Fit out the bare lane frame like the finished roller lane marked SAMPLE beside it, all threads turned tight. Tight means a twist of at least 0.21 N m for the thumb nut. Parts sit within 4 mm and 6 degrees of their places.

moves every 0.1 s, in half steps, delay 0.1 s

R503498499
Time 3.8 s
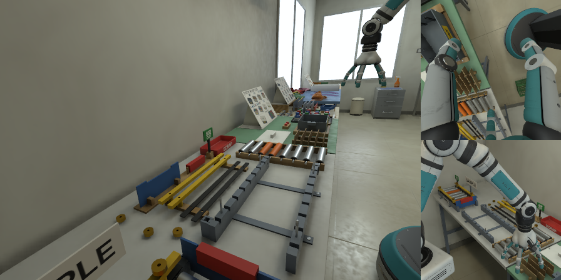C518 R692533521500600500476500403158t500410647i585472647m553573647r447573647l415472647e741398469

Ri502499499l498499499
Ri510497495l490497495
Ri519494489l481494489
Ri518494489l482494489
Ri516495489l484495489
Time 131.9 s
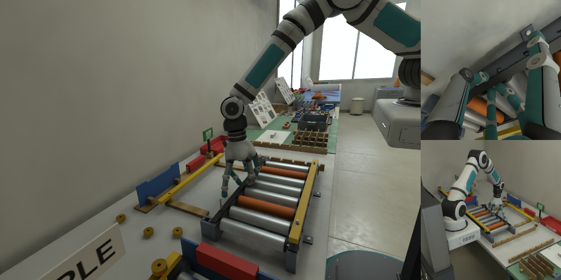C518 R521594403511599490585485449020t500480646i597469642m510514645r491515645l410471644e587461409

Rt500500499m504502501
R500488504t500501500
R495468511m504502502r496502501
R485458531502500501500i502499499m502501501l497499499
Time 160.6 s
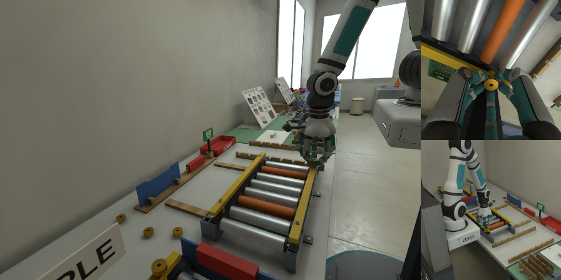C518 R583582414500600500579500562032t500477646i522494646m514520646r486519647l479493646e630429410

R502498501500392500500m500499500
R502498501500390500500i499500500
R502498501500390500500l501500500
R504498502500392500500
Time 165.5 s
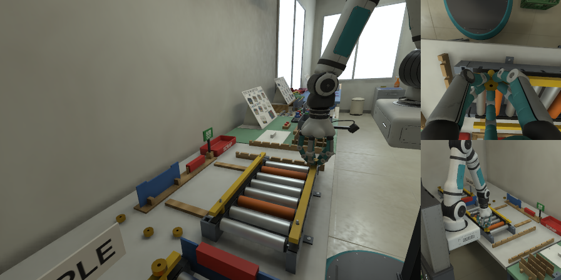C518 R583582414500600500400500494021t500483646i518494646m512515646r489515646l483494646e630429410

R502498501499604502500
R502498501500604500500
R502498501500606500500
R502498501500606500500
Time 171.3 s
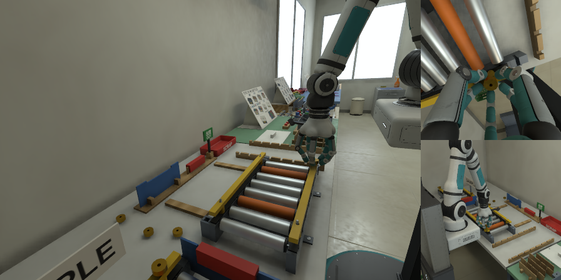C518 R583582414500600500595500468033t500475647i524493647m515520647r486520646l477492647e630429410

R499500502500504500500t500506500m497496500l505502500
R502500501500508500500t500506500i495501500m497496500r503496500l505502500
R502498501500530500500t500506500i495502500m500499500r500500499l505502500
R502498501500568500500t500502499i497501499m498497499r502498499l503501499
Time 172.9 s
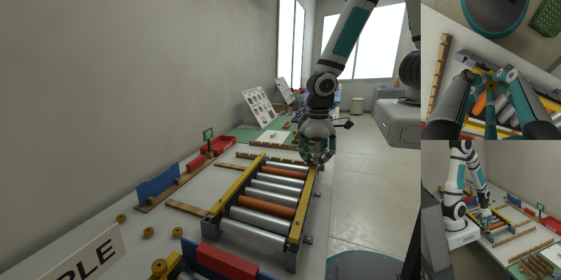C518 R583583414500600500411500455021t500483646i518493646m512515646r488515646l483495646e629429410

R500498500500608500500
R500498500500606500500r512488492
R500498500500604500500
R500498500499604502500
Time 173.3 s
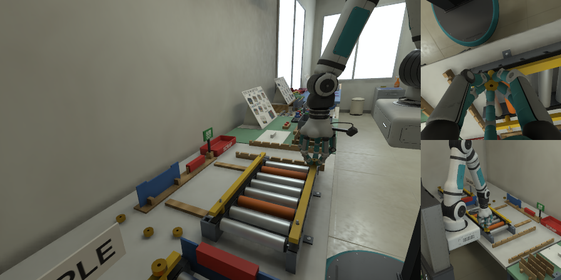C518 R583583414500600500405500531021t500483646i518493646m512515646r488515646l483495646e629429410

R499498502499604502500
R499498502500604500500
R499498502500606500500
R499498502499608502500
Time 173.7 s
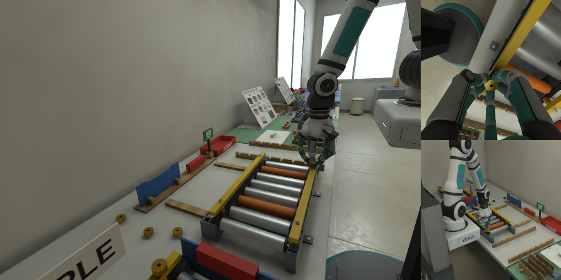C518 R583583414500600500453500588021t500483646i518493646m512515646r488515646l483495646e629429410

R499498502499608502500
R499498502500610500500i484509489m487486489r513489491
R501498503500610500500
R501498503499610502500
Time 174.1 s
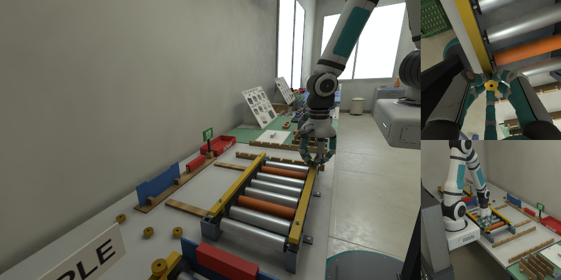C518 R583583414500600500531500595021t500483646i518494646m512516646r488515646l483495646e629429410

R501498503499610502500
R501498503500610500500
R501498503500608500500
R501498503500584500500
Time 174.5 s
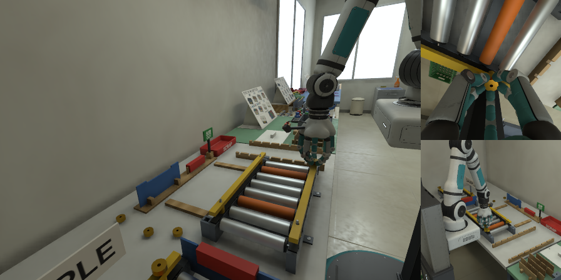C518 R583583414500600500590500544021t500483646i518494646m511516646r488515646l483495646e629429410

R503498503500544500500
hold
hold
hold
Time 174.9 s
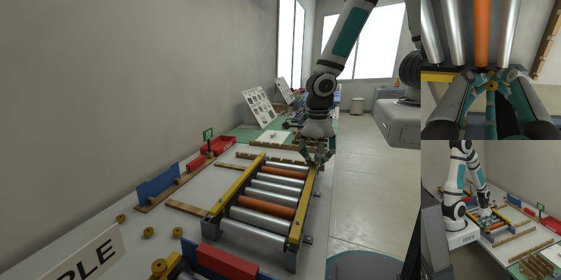C518 R583583414500600500599500516021t500483646i518494646m511516646r488515646l483495646e629429410

Rt500506497i492505496m493492495r507494496l510501495
Rt500501500i499500500m500499500r500499500l501500500
R504496502500496500500t500499500i501500500m500501500r500501500l499500500
R502498501500494500500m500501500r500501500
R502498501500488500500t500500499i501500499m500501499l500500499
R502498501499474502500t500499499m501501499r500501499l500500499
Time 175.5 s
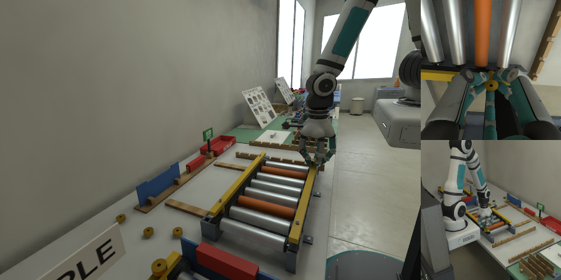C518 R583583414500600500598500518025t500481647i519493646m512517647r486516647l481494647e629429410

R504498502499440502500t500495499i504499499m503503499r498504499l496499499
R504498502500410500500t500494500i504499500m503503500r498505499l495498500
R504496502502394501500i503499501r499504500
R502498501500392500500m500501501r500501501
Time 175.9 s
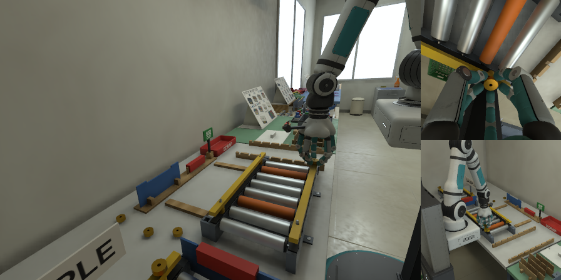C518 R583582414500600500578500563033t500476646i522492646m515520646r485520646l477493646e629429410

R502498501500392500500i501500501
R502498501500392500500
R504498502500392500500
R504500502500392500500
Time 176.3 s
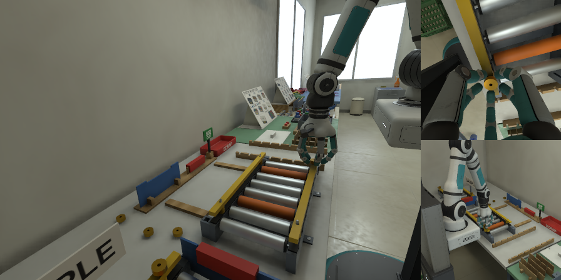C518 R583582414500600500509500600035t500475646i524492647m514521647r485520647l476492647e630429410

R502500501500392500500
R502498501500392500500
R501498503500392500500
R503498503500392500500
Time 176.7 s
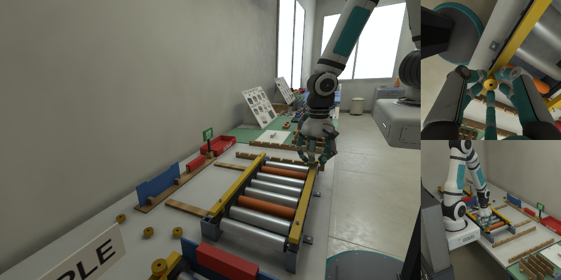C518 R583582414500600500436500576034t500475646i524492647m514521647r485520647l476492647e630429410

R502500501500392500500
R502500501500392500500
R502498501500392500500
R501498503500392500500
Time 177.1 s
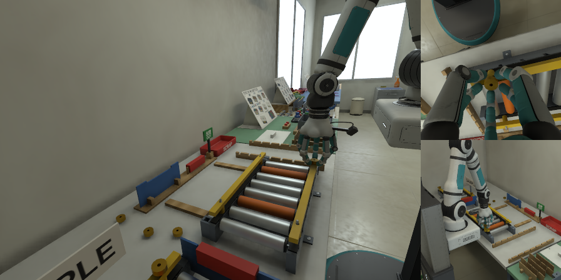C518 R583582414500600500400500508034t500475646i524492647m514521647r485520647l476492647e630429410

R501498503500392500500
R502500501500392500500
R502500501500392500500
R502498501500392500500
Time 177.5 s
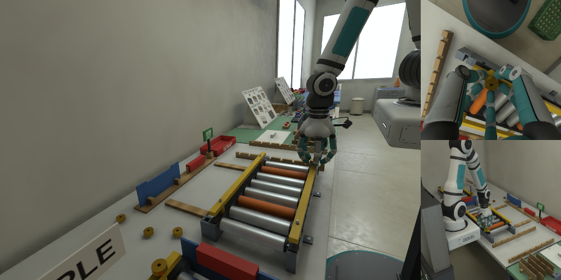C518 R583582414500600500425500434034t500475646i524492647m514521647r485520647l476492647e630429410

R500498500500392500500
R500498500502390501500
R502500501502390501500
R502500501500392500500
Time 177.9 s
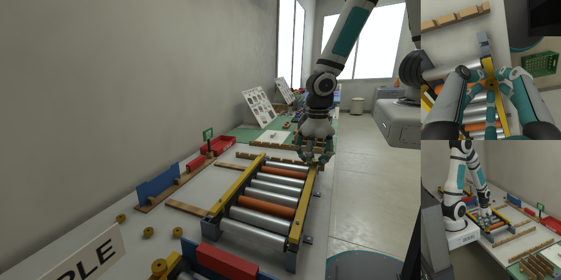C518 R582582414500600500495500400034t500475646i524492647m514521647r485520647l476492647e629429410

R502500501500392500500
R502498501500392500500
R504498500500392500500
R503498499500392500500
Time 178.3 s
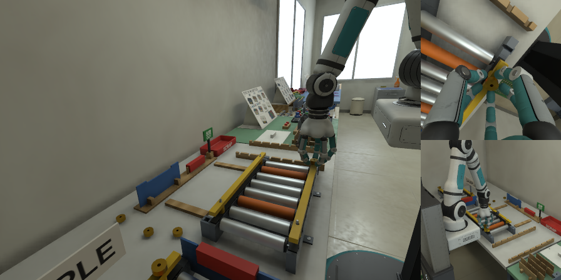C518 R582582414500600500568500426034t500475646i524492647m514521647r485520647l476492647e629429410

R502498501500412500500
R502498501500454500500
hold
hold
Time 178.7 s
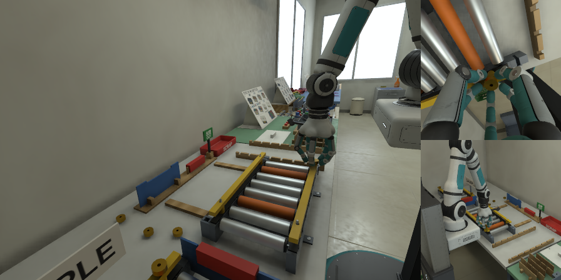C518 R583582414500600500595500468034t500475646i524492647m514521647r485520647l476492647e629429410

hold
Rt500502501i497501500m498497500r502497500l503501500
R501500503t500504501i495502500m497495500r503496500l505502500
R501500503497506501500t500505500i495502500r503496500
R502500501497518501500t500506500i495502500m497495500r503496500l505502500
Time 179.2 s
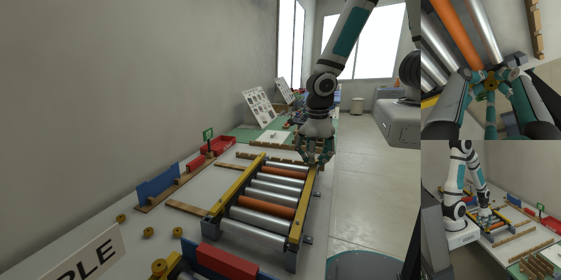C518 R583583414500600500595500468029t500477647i521493647m513518647r487518647l479493647e629429410

R502500501500552500500t500506500i495502500m500499499r501499500l505502500
R502500501500588500500t500501500i497501500l505502500
R502500501500606500500t500503498i496502497m496495497r503495497l503501498
R504500502500608500500t500507495i489505493m491489494r507488493l510502494
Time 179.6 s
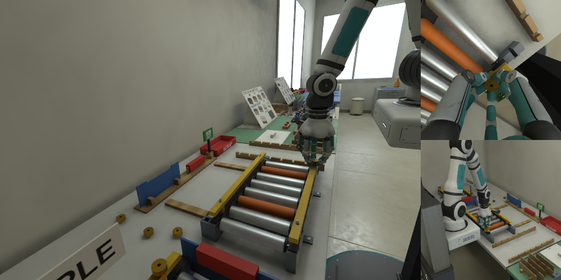C518 R582583414500600500570500429026t500481647i518493648m513517647r488518648l482495648e629429410

R504500502500608500500t500512493i483507489m487484490r511484490l516503490
R502498501500610500500t500513493i481508488m487483489r512483489l518504489
R502498501500610500500i482509489m487484489
R502498501500610500500r512485490l518503490
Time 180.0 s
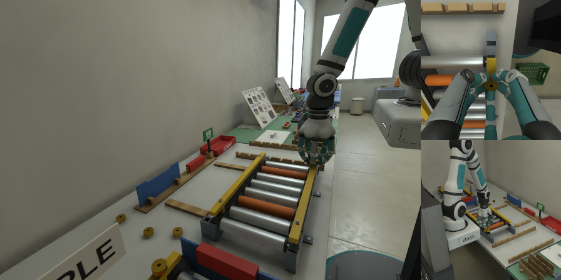C518 R583583414500600500498500400021t500482646i517492646m512515647r488515646l483495646e629429410

R502498501498610499500i483510489
R502498501498608499500
R502498501500608500500
R502498501500610500500
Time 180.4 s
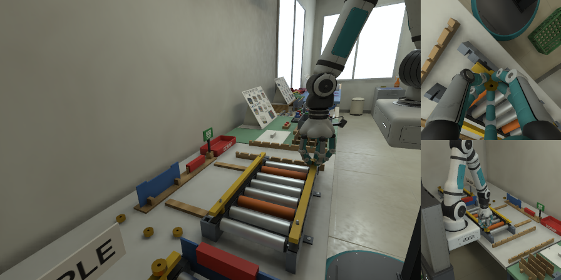C518 R583583414500600500427500432021t500482646i517493646m512515647r488515646l483495646e629429410

R502496501500610500500
R502496501500610500500i483511489m487485490r513486490l518502490
R502498501500608500500
R502498501500610500500
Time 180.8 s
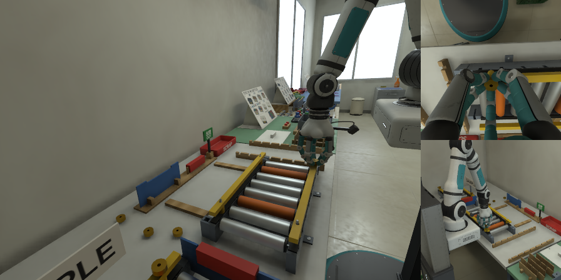C518 R583583414500600500400500506021t500482646i517493646m512515647r488515647l483495646e629429410

R502496501500610500500
R502498501500610500500
R502498501500610500500
R502496501500608500500i483512489
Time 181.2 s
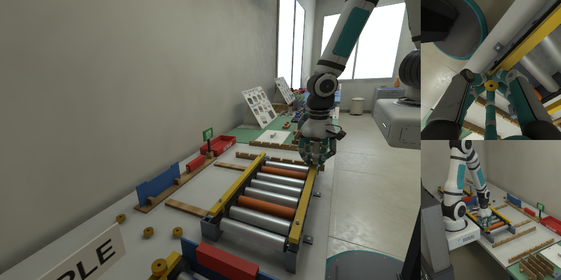C518 R583583414500600500435500576021t500482646i517493646m512515647r488515647l483495646e629429410

R502496501500608500500
R501498503499610502500
R501498503499610502500
R501496503498610499500
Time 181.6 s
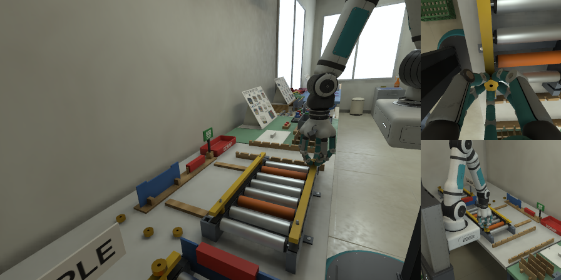C518 R583583414500600500509500600021t500482646i517493647m511515647r488515647l483495646e629429410

R501496503498610499500
R501498503500610500500
R502496501500608500500
R502496501500608500500
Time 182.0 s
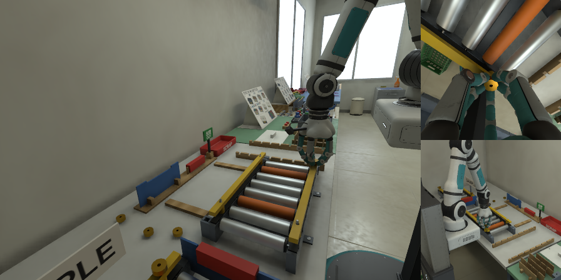C518 R583583414500600500578500563021t500482646i517493646m511515647r488515647l483495646e629429410

R501498503500590500500t500512494i483512488m487485489r515486489l518502489
R502496501500548500500
hold
Rt500510495i486511491m489487491r513488491l516501492
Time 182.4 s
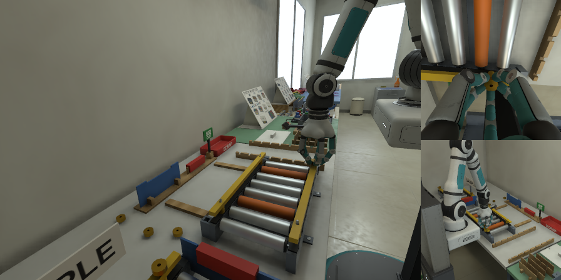C518 R583583414500600500599500516021t500482646i517494646m511515647r488515647l483495646e629429410

Rt500508497i488510493m491489493r511491493l513499494
Rt500508496i488511492r512490492
Rm490488492l513500493
hold
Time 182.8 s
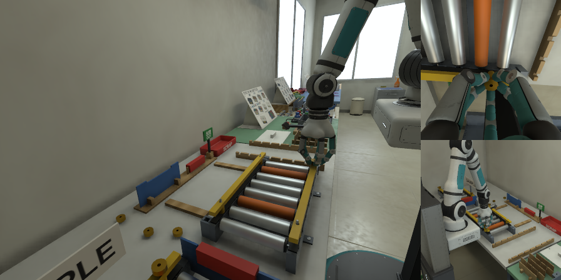C518 R583583414500600500599500517022t500482647i518494647m511516647r488516647l483494646e629429410

hold
Rt500505498i493506496m494493496r507495496l507500497
R502494501t500501500i499501500m499499500r501499500l501500500
R504494502500498500500t500499500i501500500m500501500r500501500l499500500
R504496502500496500500
R502496501500488500500t500499499i501500499m500500499r500500499l500500499
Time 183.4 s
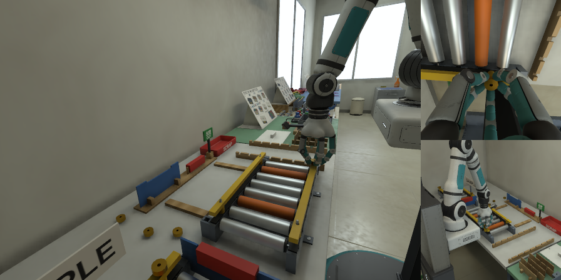C518 R583582414500600500598500518025t500480647i519493648m512517648r487517648l481494647e629429410

R502496501500474500500m501501499r500501499l499500499
R502498501499442502500t500496499i504499499m503503499r498503499l496498499
R504498502499412502500t500494500i505499500m504504499r497504499l495498500
R504498502500396500500t500495500i504499500m502503500r498503500
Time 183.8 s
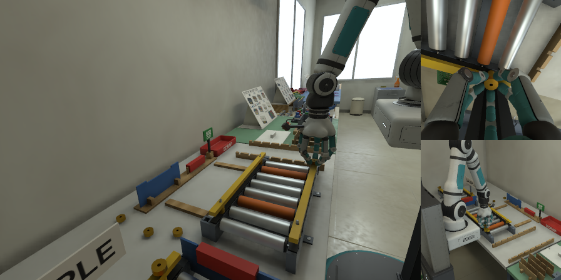C518 R583582414500600500588500547030t500478646i521493646m513519647r486519647l479493646e630429410

R504498502500392500500t500498500m501501500r500501500
R502498501500392500500
R502498501500392500500t500501500l500501500
R502498501500392500500
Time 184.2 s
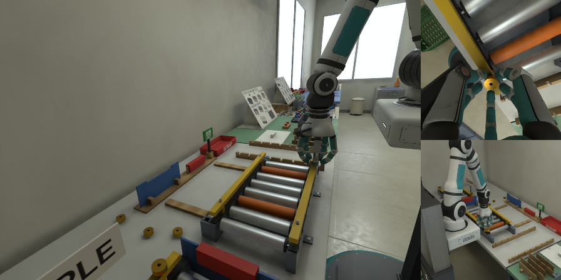C518 R583582414500600500529500596035t500474646i524492647m515521647r485520646l476492646e630429410

R504498502499392502500
R504498502499392502500
R501500503500392500500
R501500503500392500500
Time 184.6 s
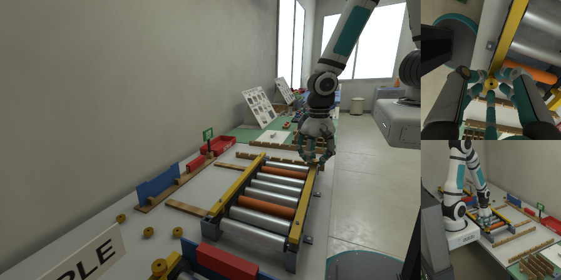C518 R583582414500600500452500588034t500475646i524492647m515521647r485520646l476493646e630429410

R502498501500392500500
R502498501500392500500
R502498501500392500500
R501500503500392500500
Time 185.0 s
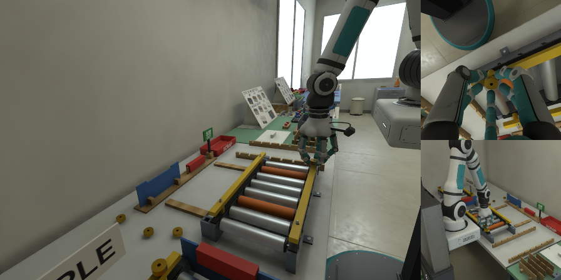C518 R583582414500600500404500527034t500475646i524492647m515521647r485520646l476493646e630429410

R501500503499392502500
R502500501499392502500
R502498501502392501500
R502498501502392501500
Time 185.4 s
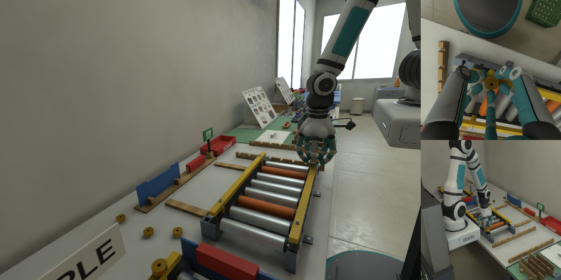C518 R583582414500600499413499451034t500475646i524492647m515521647r485520646l476493646e630429410

R502498501500392500500
R502498501500394500500
R500498500500392500500
R500500500500392500500
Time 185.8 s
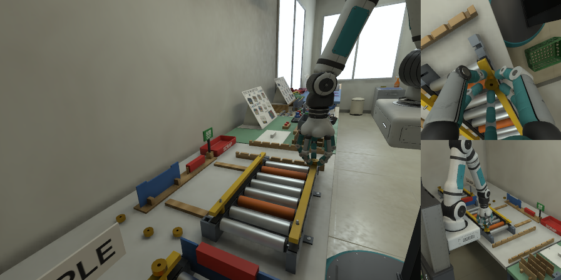C518 R583582414500600500474500403034t500475646i524492647m515521647r485520646l476493646e630429410

R502500501500392500500
R502500501499392502500
R502498501499392502500
R502498501500392500500
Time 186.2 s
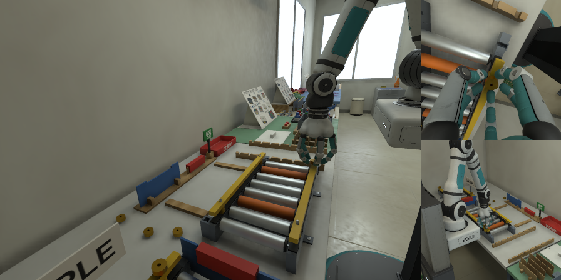C518 R583582414500600499551500414034t500475646i524492647m515521647r485520646l476493646e629429410

R502498501502392501500
R503500499500412500500
R504498500500454500500
hold
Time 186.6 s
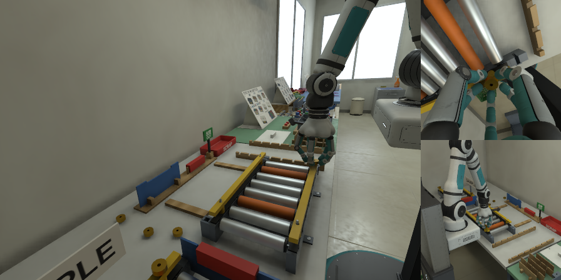C518 R583582414500600500594500465034t500475646i524492647m515521647r485520646l476493646e629429410

hold
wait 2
R501500503
R501502503
hold
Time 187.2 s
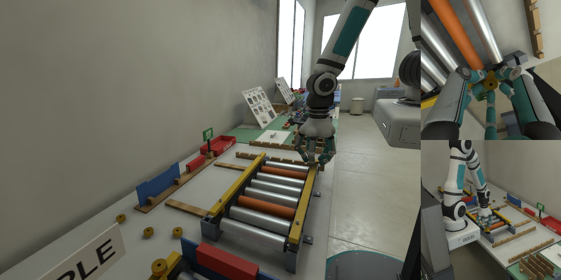C518 R583582414500600500594500467034t500475646i524492647m515521647r485520646l476493646e629429410

hold
hold
R503498499t500503500i497501500m498498500r501498500l503501500
Rt500505500i495501500m497496500r503496500l504501500
R503498499499506502500m497496500l504501500
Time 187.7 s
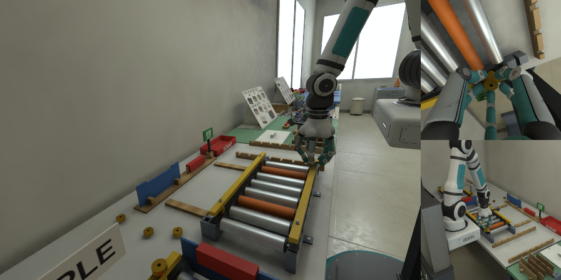C518 R583583414500600500594500467032t500477647i523493647m514520647r486520646l477493646e629429410

R502500501499518502500t500505500i495502500m497496500r503496500l505501500
R502500501500552500500t500505500i495502500r503496500l505501500
R502500501500586500500t500499500i499501500m500500499r500499500l505501500
R502500501500604500500t500501499i498501499m498498499r501498499l501500500
